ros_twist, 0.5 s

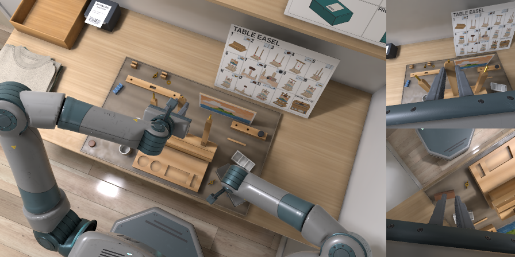R 423 -181 156, 0 0 -100, 60 80 0, 22. L 574 71 373, 67 5 -74, 7 -100 0, 25. Camera 235 -135 1455, 25 12 -96, 43 -90 0

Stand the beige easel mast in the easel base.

right_twist: {linear: {x: 0.000, y: 0.000, z: 0.000}, angular: {x: 0.00, y: 0.00, z: 0.00}}
right_gripper: {position: 0.022}
left_twist: {linear: {x: -0.006, y: -0.001, z: -0.034}, angular: {x: 0.00, y: 0.00, z: 0.00}}
left_gripper: {position: 0.000}
